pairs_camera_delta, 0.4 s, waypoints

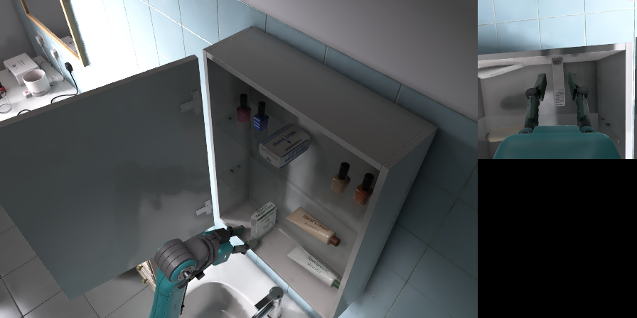R 16 205 1095, 67 -8 74, -64 -58 51, 40. Camera 2203, -1 -68 -73

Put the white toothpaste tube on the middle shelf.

position x=-5 y=+35 z=-34 rotation rx=+8.2 ry=+1.9 rz=+13.6 grip=-12
